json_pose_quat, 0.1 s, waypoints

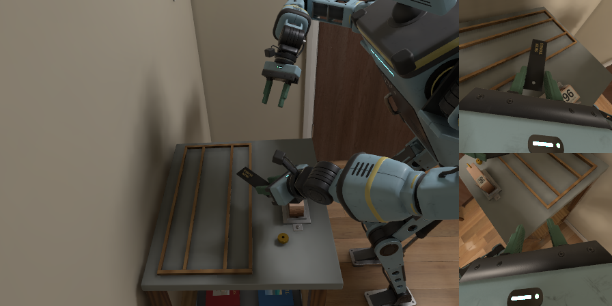R 461 -97 129, 37 55 -75, 82 -58 -2, 46. L 528 234 82, 51 -64 -57, -77 -63 2, 35. Base. Camera 607 932 754, 1 -78 -62, -99 6 -9
{"right": {"position": [0.461, -0.097, 0.129], "rotation": [0.169, -0.833, -0.427, -0.309], "gripper": 0.046}, "left": {"position": [0.528, 0.234, 0.082], "rotation": [0.207, 0.802, -0.376, 0.415], "gripper": 0.035}, "base": [0.000, 0.000, 0.000]}

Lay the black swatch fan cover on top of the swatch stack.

{"right": {"position": [0.460, -0.096, 0.128], "rotation": [0.167, -0.830, -0.432, -0.311]}, "left": {"position": [0.522, 0.236, 0.082], "rotation": [0.216, 0.791, -0.396, 0.413], "gripper": 0.000}}
